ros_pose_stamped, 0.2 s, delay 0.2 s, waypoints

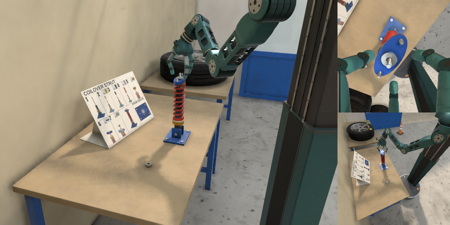R 283 -473 1052, 0 -1 -100, -95 30 0, 76, tips 0 -46 152, 40 23 152, -40 23 152. Base. Camera 408 874 1450, -4 -91 -41, -100 4 2
pose: {position: {x: 0.2826, y: -0.4728, z: 1.0520}, orientation: {x: 0.591, y: -0.807, z: 0.004, w: 0.002}}
gripper: {position: 0.0762}
thumb: {thumb_x: 0.0000, thumb_y: -0.0464, thumb_z: 0.1523}
index: {index_x: 0.0402, index_y: 0.0232, index_z: 0.1522}
middle: {middle_x: -0.0402, middle_y: 0.0232, middle_z: 0.1521}
base: {forward: 0.0000, left: 0.0000, turn_left: 0.000}

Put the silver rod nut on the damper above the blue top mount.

pose: {position: {x: 0.3027, y: -0.4181, z: 1.0919}, orientation: {x: 0.584, y: -0.807, z: 0.092, w: -0.002}}
gripper: {position: 0.0452}
thumb: {thumb_x: 0.0000, thumb_y: -0.0325, thumb_z: 0.1522}
index: {index_x: 0.0274, index_y: 0.0156, index_z: 0.1523}
middle: {middle_x: -0.0286, middle_y: 0.0162, middle_z: 0.1522}
